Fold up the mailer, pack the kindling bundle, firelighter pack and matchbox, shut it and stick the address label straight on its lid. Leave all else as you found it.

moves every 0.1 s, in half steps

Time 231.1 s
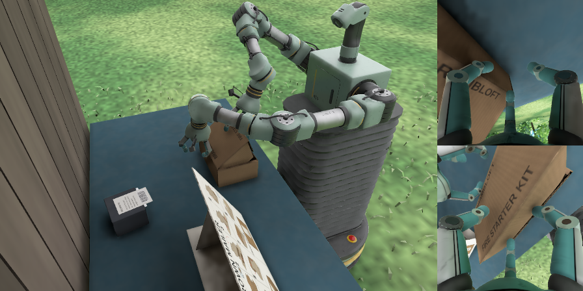C537 R510674505463592487587539530083t500451647i543526646m457526647e524589575 L470690500486594531405497467068t500542646i537480647m464479647e545642460

Ri501498501m499498501
R500504500 Li499497500
Ri500497501m499497500
Ri500497500
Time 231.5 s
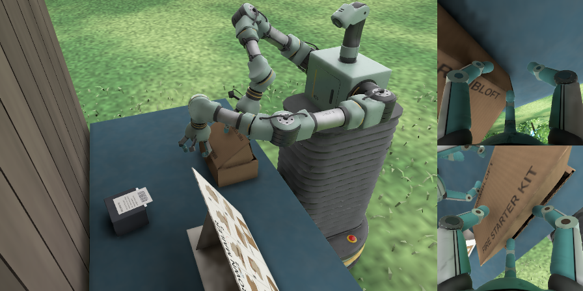C537 R510676505463592487587539530084t500451647i543526647m457526647e523590574 L470690500486594531405497468067t500542646i536480647m464479647e545642460

Ri500497500
Rm500497500 Li499496500
R502508501i500497500
R505526504
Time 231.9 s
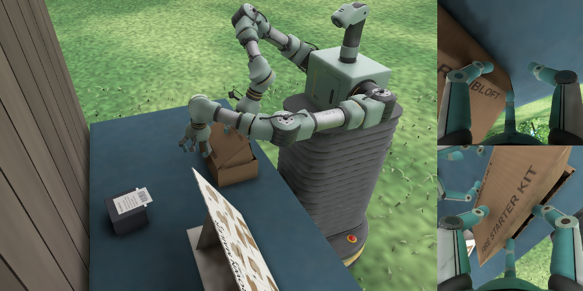C537 R511677505463592487587539530083t500451647i544525647m457525647e523590574 L470690500486594531405497468067t500542646i536480647m464479647e545642460

R508542506
R511546505501500498500i499497499 Li500496500
R511540505504500491500m501498499
R509526504508500477500 Li500496500
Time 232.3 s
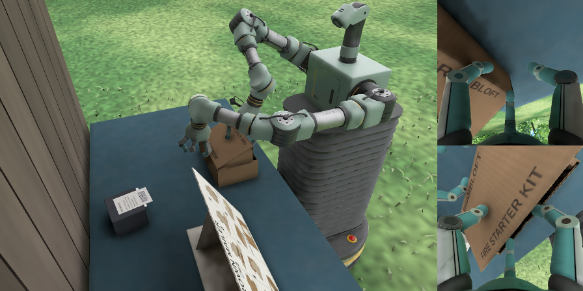C537 R512684506466593489588536531084t500449647i543524646m457524647e521594572 L470690499486594531405497468067t500542646i536480647m464479647e545642460

R506516505512500466500t500504500i495497500m505497500 Li500495500
R505510504512500459500t500506499i492496499m508496499
R505508503513500458500
R509508504515500458500t500507499i494495499m506496499
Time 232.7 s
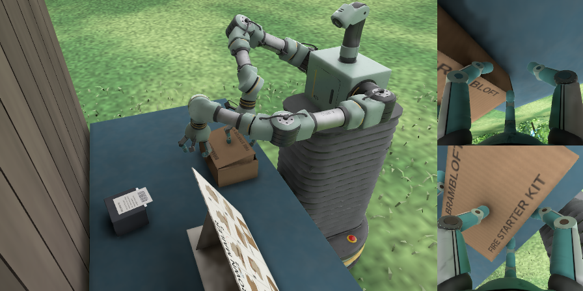C537 R514687506488599496594512533075t500451646i537523646m463523646e517600573 L469690499486594531405497468068t500542646i536479647m464479647e545642460

R514510504512500464500t500505500i498497500m502497500
R519514507507500475500t500504500i501499500m499499500
R519514507505500485500t500501501i503501501m497500501
Rt500497501i507504501m493503501
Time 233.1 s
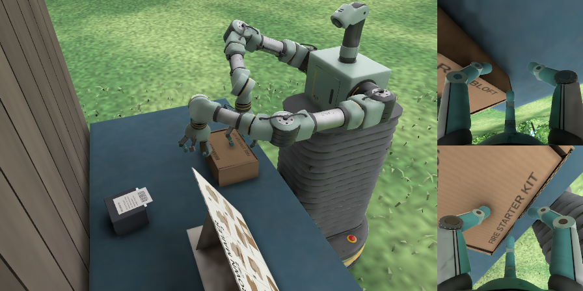C537 R516689507502600500594498533074t500452646i538522646m462522646e515604573 L470690500486594531405497468068t500542646i536477647m464479647e545642459

Rt500497501 Li500499500
Rt500498500i504502500
Li501500500
R504504502
R505484504t500499501m500501500 L497476492
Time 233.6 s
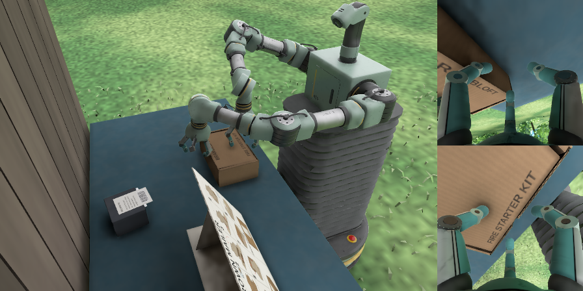C537 R516689507502600501594498533083t500450646i543525647m457524647e515604573 L470690500486594531405497468068t500542646i536477647m464479647e545642460

R506452507t500500501i499499500m501500500e512472508 L484444477498498504500i500500501m501500500
R496434518t500504500i495497499m505498499 L477412465493496510500t500497500i496503500m504502500
R483442532t500516498i482490497m518490497 L478400461487492518500t500489498i486509497m514508497
R472464546500500500500t500503500i497498500m503498500 L481400456481488526500t500499500i498502499m502501500
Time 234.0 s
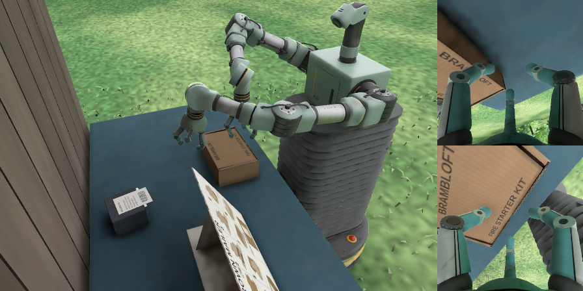C537 R515680511503600501594497533064t500458646i534519645m466520646e517599576 L465675493479594526407489465054t500536646i530482646m471483646e545634461

R462478553t500504500i495497500m505497500 L478408443476486533500t500489498i487509496m514508496e514460471
R461482555499500502500t500500501i503502501m497502501 L468424426472486536500t500502501i502500501m498499501
R462484553t500501500m500500501 L459444408471484537500t500494499i493505499m508504498
R464484549t500501500i499499500m501499500 L452466396471484539500t500500501i503498502m496498502
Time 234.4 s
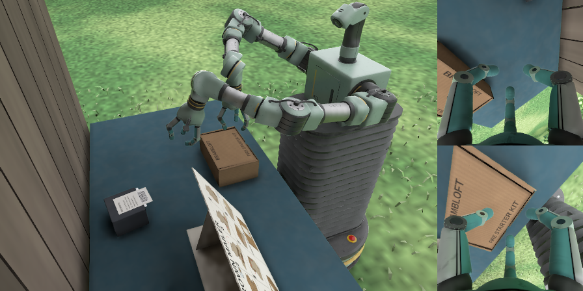C537 R507677521502600501594498533065t500459647i534520646m466520647e517597586 L458663479457590507416462461045t500533646i526485645m475485645e548627454

R467484547t500508498i489493498m511493497 L449484388469484538500t500494499i494504499m506504499
R467484547t500504500i497498501m504498500 L450506389469484538500t500499501i501499502m498499502
R464484549499500502500t500504501i497499501m503499501 L452528394468484540500t500494499i492505498m508505498
R460484552t500503501i499500501m500500501 L460554411469484538500t500486496i482510493m517510493
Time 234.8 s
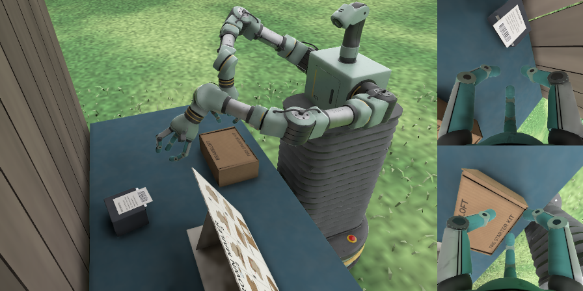C537 R501674529502600500594498533054t500463647i530517647m471517647e517597594 L448664458437576485433436463037t500529646i522487645m478487645e551631447

R459482556t500504500m502499500 L471576434468484536500t500499500i497501500m503501500e507560475
R460482557501500503500t500506500i496497500m504497500 L480590458470486532500t500493498i491505497m509505497e504552486
R460482557t500505500i496497500 L486594474473488529500t500506503i508496504m493495504e499546497
R460480557t500505500i496498500m504498500 L486590482479490526500t500502501i502499502m497499502e489542515
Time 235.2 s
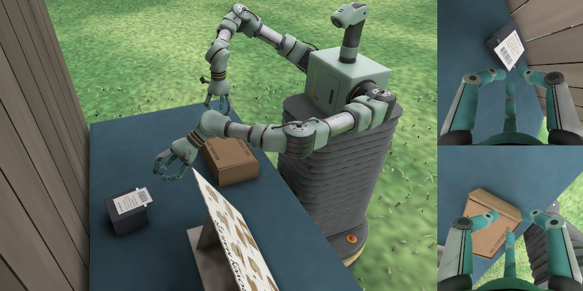C537 R493671539501600500594499533044t500470647i526515647m474515647e518597603 L443680449426558467450419471024t500524645i516491644m484491644e553640442

R460480557t500505500i496498500m504498500 L484580486481490522500t500496500i495503499m504503499e485540528
R460482557499500502500t500505500i496498500m504498500 L480568486482492520500t500500501i500500501m499500501e475524544
R460484557t500505500i496498500m504498500 L479562488483492517500t500493498i493504497m507504497e471512557
R468484545t500504498i495497498m505497498 L483540490490494513500t500502502i507496503m493496503e476504551
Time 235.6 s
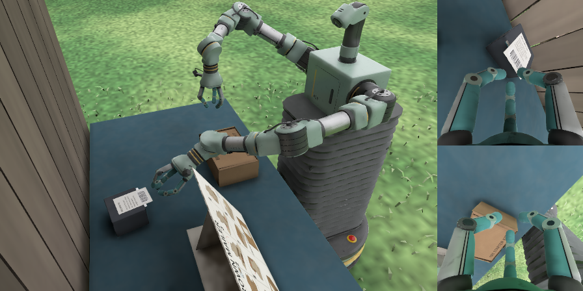C537 R485669550500600500594500533034t500476647i521512646m478513646e519596610 L439693446421545457461410479019t500521645i514492644m486492644e549644448

Rt500512495i485491493m515491493 L494518495494496508500m494496502e484504534
R497494507t500501500i499500500m500499500 Le496506514
Rt500506498i492496497m508495497
Rt500495502i505503503m495503503 Li501499500
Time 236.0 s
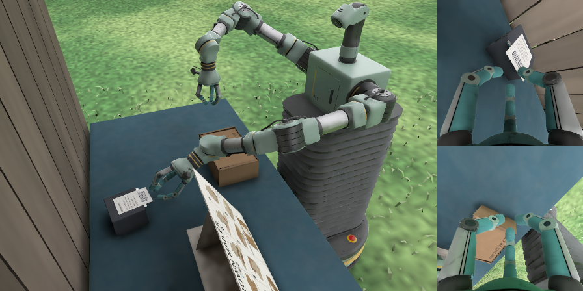C537 R483668552500600500594500533018t500482644i514509644m485508644e519596612 L438695446421542456463409480031t500524647i520488647m479488646e548644452

Rt500497502i505502503m496503503
Ri506503503m494504503
hold
L505496498
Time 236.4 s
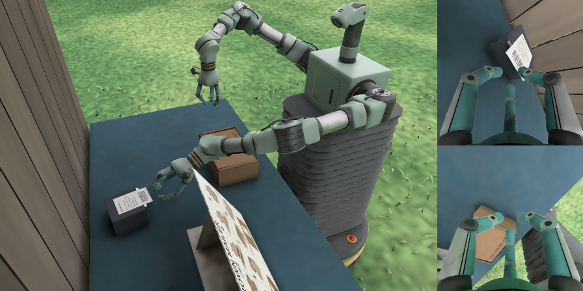C537 R483668552500600500594500533029t500478647i519511647m480511647e519596612 L438695446421542456463409480032t500524647i521488647m479488646e548644452

hold
hold
L504496500
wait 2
L488498492t500498499i499501499
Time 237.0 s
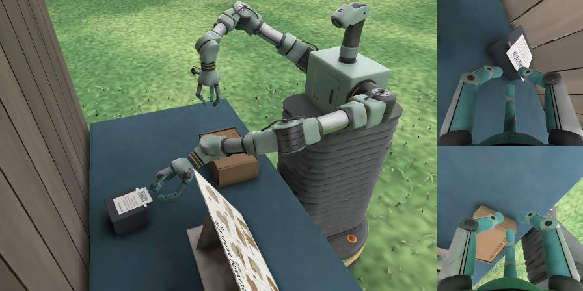C537 R483668552500600500594500533029t500478647i519511647m480512647e519596612 L438694446421542455463409480032t500524647i521488647m479488646e548644451

L475498484t500495498i495503498m504502498
L468500478t500496500i497502500m502501500
L472500480t500496500i497502500m503502500
L482496487t500497501i498501501m502501501
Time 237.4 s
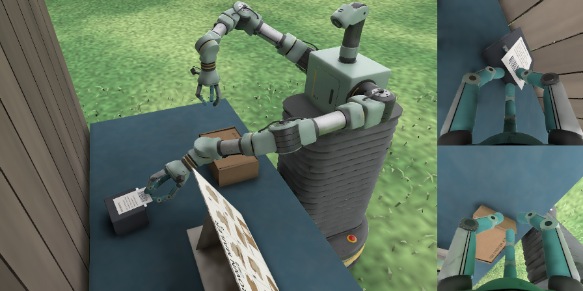C537 R483668552500600500594500533029t500478647i519511647m480512647e519596612 L433695442421542455463409480025t500520646i517490646m481489646e546648456

L494496495500502500500t500495500i497502500m503502500
L500494496t500495500i496502500m503502500
Lt500495500i496502500m507504500
L501494498t500495500i496502500m503502500
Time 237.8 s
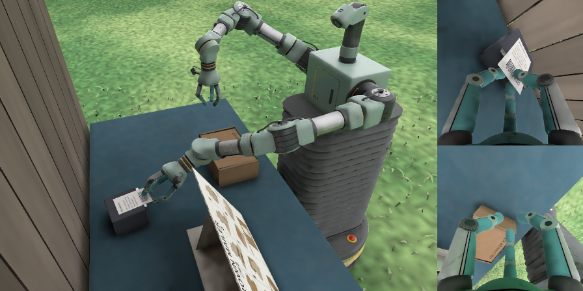C537 R483668552500600500594500533029t500478647i519511647m480512647e519596612 L431695441421542456463409480016t500514647i514492646m485491646e545650458

Lt500495500i496502500m504502500
L501494498t500495500i496502500m504502500
Lt500499500i496502500
L503496499t500501500i496503500m504502500
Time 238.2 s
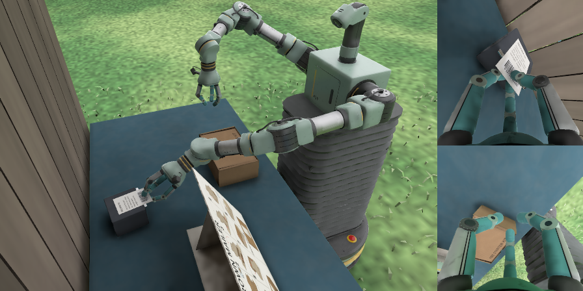C537 R483668552500600500594500533029t500478647i519511647m480512647e519596612 L430694441421542456463409480006t500510647i510494647m489493647e545650459

Li496503500m504503500
L504494500i495503500m504503500
L504492500i495503500m505503500
L504480497t500498499i497502498m502501499
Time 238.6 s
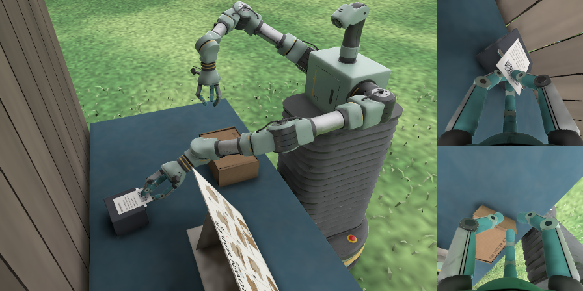C537 R483668552500600500594500533029t500478647i519511647m480512647e519596612 L430694441421542456463409480002t500512647i507496648m493496647e545650459

L502468496t500493497i492505494m507504495
L500452496t500488494i486508490m513508490
L500442496t500487493i484509488m516509489
L500432496
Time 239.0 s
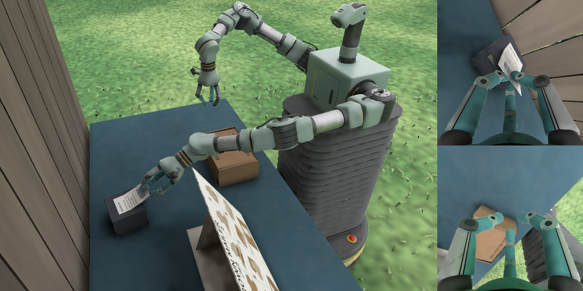C537 R483668551500600500594500533029t500478647i519511647m480512647e519596612 L429687441421542456463409480000t500509646i505497646m494497646e545646459

L503420499
R504496497 L519406511t500488494
R504494491 L539396525
R507488477 L565416546501502498500e532408451
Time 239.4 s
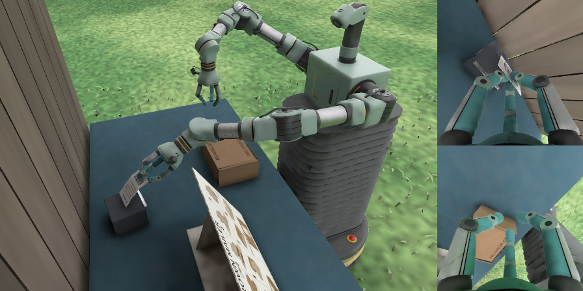C537 R483668551500600500594500533029t500478647i519511647m480512647e519596611 L431671442421542456463409480000t500509646i505497646m494497646e547635455

R511482463 L585446564502504496500e535414454
R511478452 L596478578502506496500e533430462
R509476447 L602496585502506496500e528446473
R510474445 L602506589502506496500e522454486
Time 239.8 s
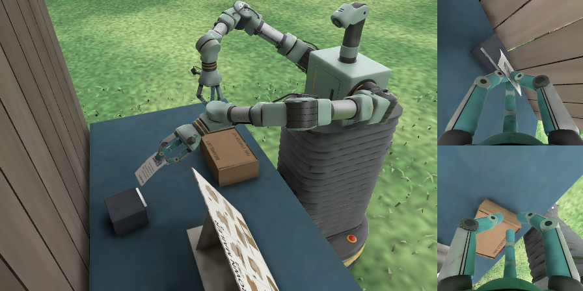C537 R485665543500600500594500533029t500478647i519511647m480512647e519594605 L447665455420544459461410481000t500508646i505497646m494497646e554620446

R510474445 L601508591503506495500e514460498
R512474446 L601506591503508495500e511462505
R512474446 L601506591503508495500e507464512
R512474446 L599506590502506496500e503464521
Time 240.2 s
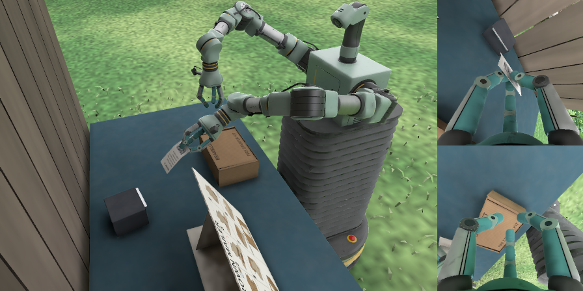C537 R486660534500600500594500533029t500478647i519511647m480512647e519593596 L465666472419546463458411481000t500508646i505497646m494497646e557611446

R510474445 L601508591502506496500e496468531
R510474445 L600508593502506496500e493468539
R510474445 L599506590503506495500e492470545
R512474446 L599506590503506495500e491470553
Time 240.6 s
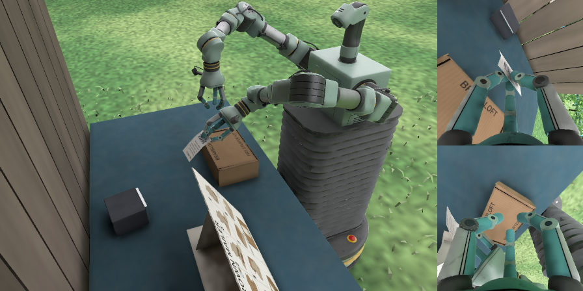C537 R488656523500600500594500533029t500478647i519511647m480512647e521591586 L483668488419548467455412482000t500508646i505497646m494497646e557604453

R512474446 L599506590503506495500e487472560
R512474446 L601506591502508496500e489466576
R511474448 L596506587502506496500e492462587
R508482464 L569504561502504496500e497472567
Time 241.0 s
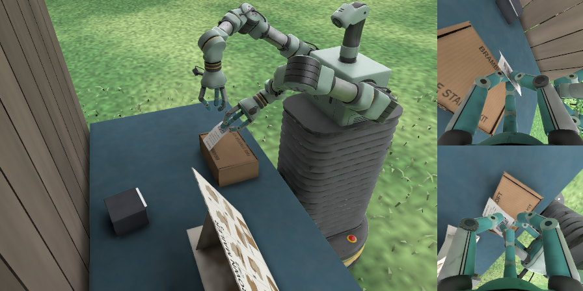C537 R489652513500600500594500533029t500478647i519511647m480512647e523590576 L500669505419550471452414483000t500508646i505497646m494497646e555597466

R506490483 L535500529e498488532
R503496495 Le498500504
L502498501
hold
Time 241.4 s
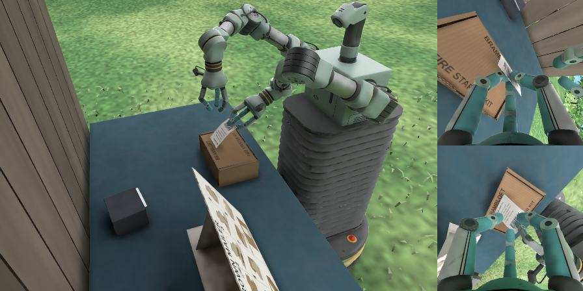C537 R490651511500600500594500533029t500478647i519511647m480512647e523590573 L505670508419552472451414483000t500508646i505497646m494497646e555595471

hold
hold
R503496504
R503496504
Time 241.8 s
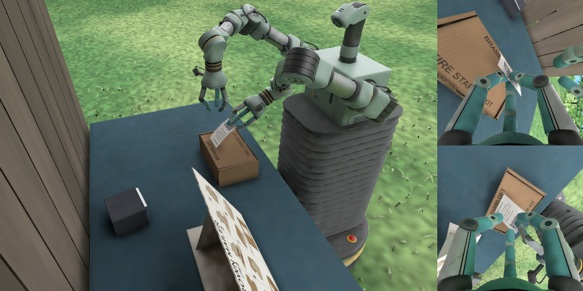C537 R490651511500600500594500533029t500478647i519511647m480512647e523590574 L505670508419552472451414483000t500508646i505497646m494497646e555595471

hold
R504498502
hold
hold
R510516478 L504518502
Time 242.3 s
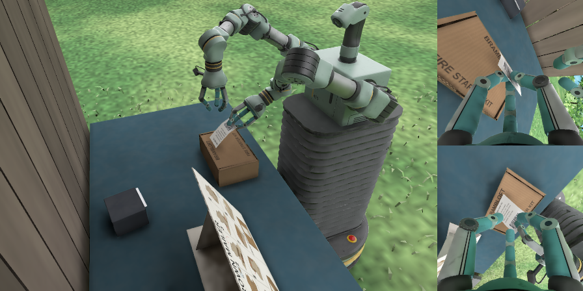C537 R490651511500600500594500533029t500478647i519511647m480512647e523590574 L504670508419552472451414483000t500508646i505497646m494497646e555595471

R518532457 L503536504
R518540456 L505540504
R512540470 L505532503
R508556488 L514532504e489512528
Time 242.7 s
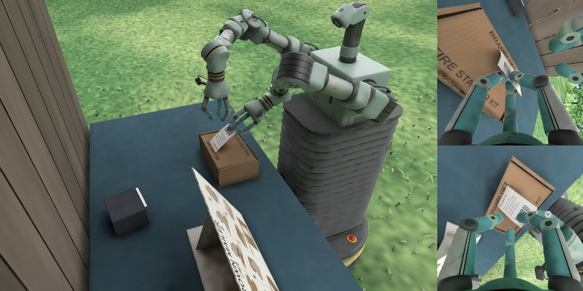C537 R492658504500600500594500533029t500478647i519511647m480512647e522594569 L505677509419552472451414483000t500508646i505497646m494497646e552599473

R507580499 L519540507e491504547
R507600503 L519548507e491502558
R505608504 L514548507e491508558
R505604503 L510534502e493508539
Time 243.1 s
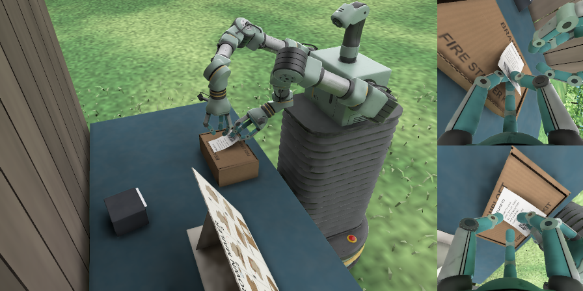C537 R493676505500600500594500533029t500478647i519511647m480512647e517601569 L508686510419551472451414483000t500508646i505497646m494497646e550600483

R505594503
R504574500
R504552500 L503498499
R503528499
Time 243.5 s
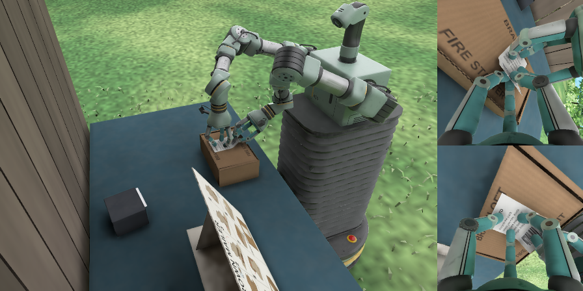C537 R493688505500600500594500533030t500478647i519512646m480513646e514609569 L508687510419552472451414483000t500508646i505496646m494496646e550600486

hold
Rt500499500m500499501
R502516501m500498501
Li484511489
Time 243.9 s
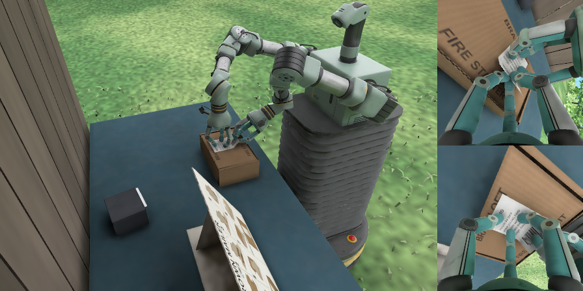C537 R493688505500600499595501533029t500479646i519512646m481512646e514609569 L508687510419552472451415483000t500508646i505495646m494495646e550600485

Ri501499501m499498501
Rt500498501i501499501m499498501 L504492502t500492495i489508492m511508492
Rt500497502 L505492503t500499499i499503498m501502498
Ri502499501m499498501 L506490501t500505500i506498500m494498500
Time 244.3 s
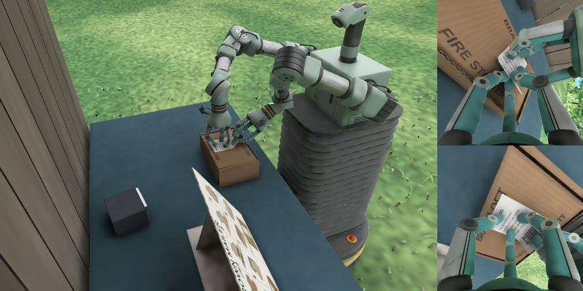C537 R493688505500600499595501533028t500478646i519512646m481512646e514609569 L508687510419552472451415483001t500509646i506495647m494495646e550600485

Lt500505501
L509492500t500509501i508497500m492497501
Rt500496502m498498501 L508492502t500505501i507499500m494499501
Ri502499502m498498501 L506488501t500506500i510497500m491497501
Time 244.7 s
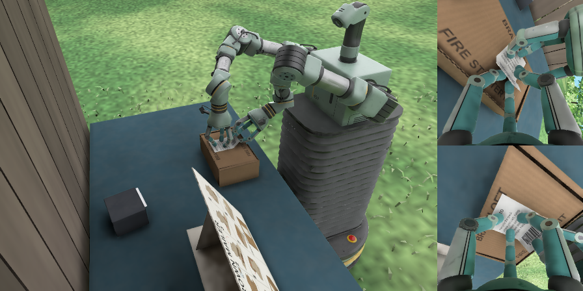C537 R493688505499600499595501533028t500478646i519512646m481512647e514609569 L508686511419552472451414483016t500517647i512490647m486491647e550599486

L507480499t500502500i509499499
L506468496t500504500i511499499m493497500
Rt500495502i503499501 L509456495t500503500m498499500
L505448498t500504500i503499501m499499500
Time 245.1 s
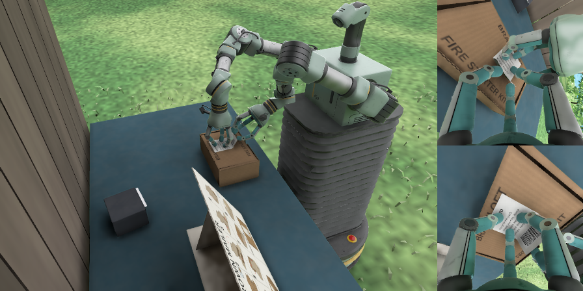C537 R493688505499600500594501533028t500478646i519511647m481510647e514609569 L509680510419551472451414483030t500521647i522489646m480489647e553596484

L508442502t500505500i501498501m498499500
L519440498501500494500
Ri504500501 L534442494504500486500t500504500m497498500
Rm497500500 L553452485509500476500t500504500i502498500m497498500
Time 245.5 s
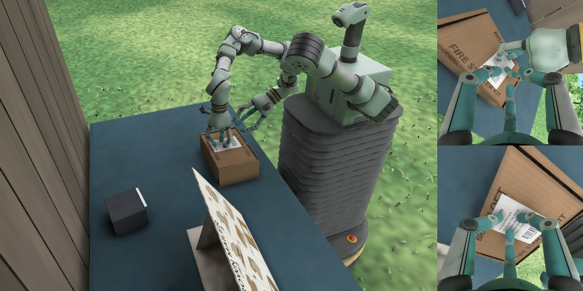C537 R493688505499600499595501533028t500478646i519511647m481510647e514609569 L513670510422556473447417482035t500526647i522487647m478487647e558588478

L569466479512500464500e547470409
Rt500495502 L578476475515500458500t500504500i503498500m497498500
L575480476515500458500
Rt500494503 L552486482511500472500i502499500
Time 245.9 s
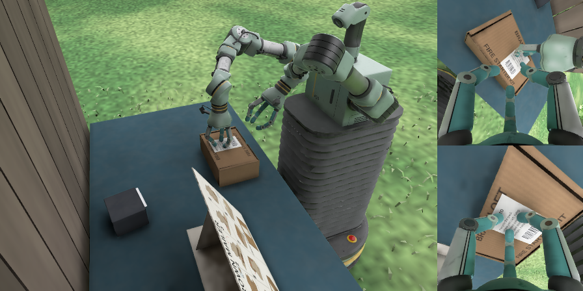C537 R493688505499600499595501533029t500478646i520511646m479510646e514609569 L527666506438575479429434475042t500530647i525485647m475486647e567584462

Rm499501501
Ri503501502
Rt500493503
hold
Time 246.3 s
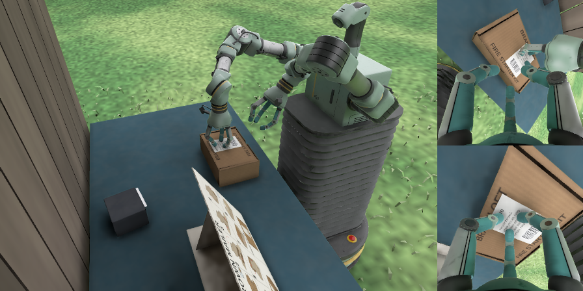C537 R493688505499600499595501533029t500478646i520511647m479510647e514609569 L529666506440578480427437474044t500530647i526485647m474485647e569584458

Rm500501501
Rt500492503m500502501
Ri503502501 L498500499
L496502498
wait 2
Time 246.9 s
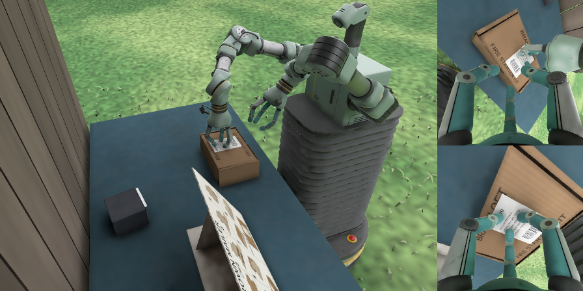C537 R493688505499600499595501532029t500478646i520511647m480511647e514609569 L528666505440578479427437474044t500530647i526485647m474485647e568584458

Rt500491503m500503500
hold
hold
R505490503t500488502i505503501m498503500 L507496479503484493500t500503500i502499500m497498500
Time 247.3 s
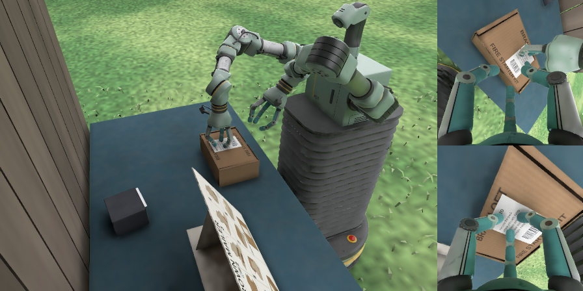C537 R493688505499600499595501532029t500478646i520511647m480512647e514609569 L528666505440578479427437474044t500530647i526485647m474485647e568584458

R510468502i505504501 L513494458508470484500i503498500
R517458506t500489502i503502500m499501500 L516494448509462480500t500504500i504498500m496498500
R529458509t500502500i499500500m500499500 L519494449508464482500
R546472515t500507499i497499499m500498500 L520492448510462483500t500504500i504498500m496498500
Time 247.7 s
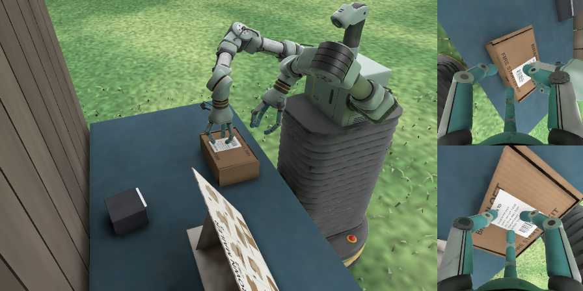C537 R495683505500600500594500533042t500467648i524514647m478514647e515605571 L531666497453584473428446457052t500534647i529483647m471483647e571585452

R555484519t500508498 L522492444513460482500
R555496519 L517494444515458483500t500505500i504498500m496497500
R546506515i499499500 L516496448515462483500
R531518510 L513496453513466486500
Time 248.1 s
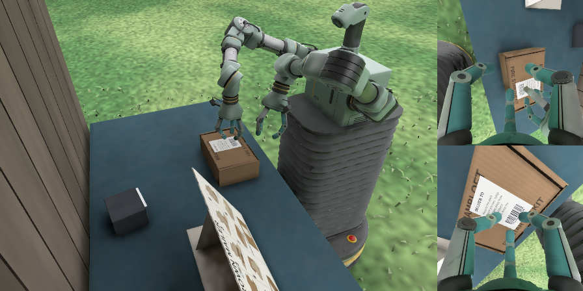C537 R504682508500600500594500533034t500475647i522513647m478512647e516602575 L534665487470591471436459435061t500539647i533481647m467481647e575588442

R517530506 L513494458512470488500t500503500i502498500m497499500e521510464
R509538504 L513494462511472490500t500503500i503498500m497498500
R504534502 L513494462511472492500
R504496502 L516496452516466490500t500504500i504497500m496498500
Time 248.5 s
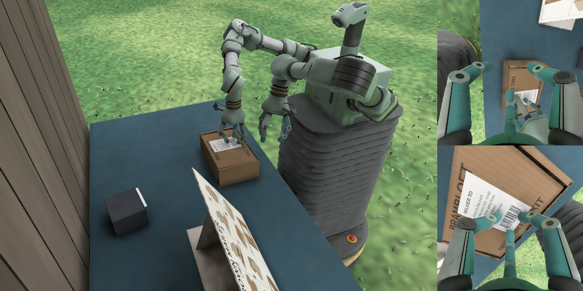C537 R506688509500600500594500533034t500475647i521512647m478512647e514605575 L537665479482595474447468422067t500542647i536479647m464479647e580589435

R503454504500502500500 L519496440520460490500i503498500
R501430516500512500500 L520494439520458490500t500505500i504498500m496498500
R504434535500522500500t500496500i503502500m497502500 L518494447519462493500
R503448561500536500500e514462555 L515494463513472495500
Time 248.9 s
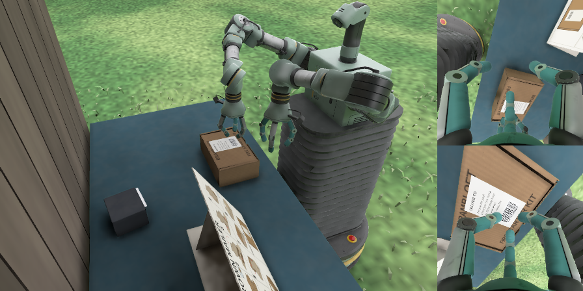C537 R507679511500600500596500527034t500475646i522512647m478513647e516599578 L540664469493598483467482408075t500546647i539477647m461477647e587594425

R503462583500548500500i504502500m497502500 L510496474511480496500t500503500i503498500m497498500
R503470594500556500500t500497500i504502500m496502500 L507496479508484497500t500502500
R503472597500560500500t500496500i504502500m496502500 L507496481507484499500
R503474597500560500500t500495500i504502500m496502500 L509496480507486499500
